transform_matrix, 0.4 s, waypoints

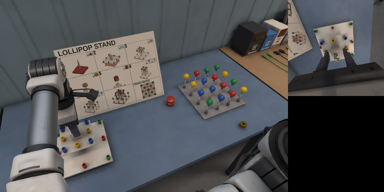R 703 237 154, 1 0 -100, -97 25 -1, 44. Base. Camera 299 259 636, 56 -42 -72, -61 -79 -2
matrix: -0.253 -0.967 0.010 0.703 -0.967 0.253 0.004 0.237 -0.006 -0.009 -1.000 0.154; gripper: 0.044
base: 0.000 0.000 0.000

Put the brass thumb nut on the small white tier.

matrix: 0.123 -0.992 0.004 0.624 -0.992 -0.123 0.004 0.093 -0.003 -0.004 -1.000 0.146
